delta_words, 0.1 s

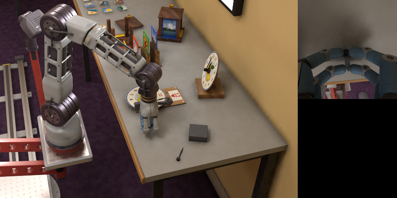R 8 1116 1206, 0 100 0, 18 0 -98, 8, tips 18 -14 130, 18 11 131, -18 11 131, -18 -10 131. Camera 1132, 1 63 78, 100 -1 0

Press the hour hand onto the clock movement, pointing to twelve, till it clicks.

R up 18 away 18 ccw 23 close 8t500505497i500490495m500488493r500511493
